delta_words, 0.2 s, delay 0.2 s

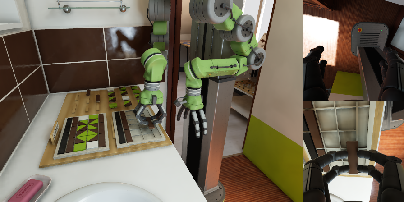R -15 405 684, -8 100 -3, 97 9 24, 17, tips 18 -18 130, 18 15 130, -18 15 130, -18 -17 131. L 167 450 736, 0 100 0, -41 0 91, 126, tips 18 74 147, 18 -74 147, -18 -74 147, -18 74 147. Base. Camera 456, -1 41 91, 100 2 0

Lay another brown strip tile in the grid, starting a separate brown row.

R right 26 down 16 near 25 tipaway 0 close 14t500501500i500495498m500494497r500508495 L right 0 B500500500
